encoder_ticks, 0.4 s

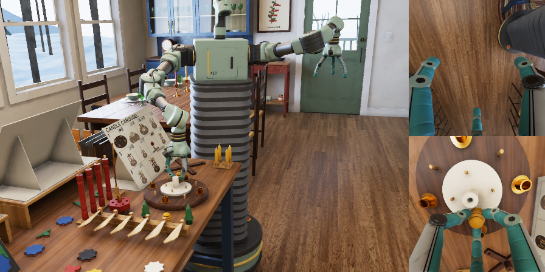R joints 74 27 -97 57 -119 80 -16, 621 -225 71, 5 -3 -100, -90 -43 -4, 25, tips 0 -21 146, 18 10 147, -18 10 146. L joints 102 20 66 119 -63 -126 -9, 172 587 386, 2 0 -100, 0 -100 0, 142, tips 0 82 147, 71 -41 147, -71 -41 147. Torso joints 486. Base. Camera 2014 -241 672, -95 8 -30, 10 99 -3
2893,2357,945,2697,689,2962,1866,25,0,-21,146,18,10,147,-18,10,146,3210,2279,2803,3407,1329,615,1942,142,0,82,147,71,-41,147,-71,-41,147,486,0,0,2048

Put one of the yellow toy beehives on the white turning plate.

2881,2350,947,2683,689,2951,1864,10,0,-10,142,5,2,141,-4,3,140,3210,2279,2803,3407,1329,615,1942,142,0,82,147,71,-41,147,-71,-41,147,486,0,0,2048
